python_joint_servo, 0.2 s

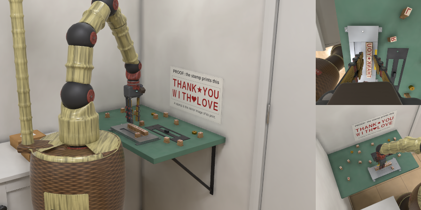R joints 17 12 36 96 0 37 -61, 527 -155 77, -1 0 -100, 69 -72 -1, 34. Torso joints 257. Camera -1448 -416 723, 96 7 -28, 7 -100 1
arm.servo_j([0.302, 0.212, 0.623, 1.673, -0.008, 0.643, -1.060])
arm.gripper.move(0.034)
torso.move(0.257)

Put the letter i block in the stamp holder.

arm.servo_j([0.245, 0.320, 0.579, 1.541, 0.010, 0.706, -1.043])
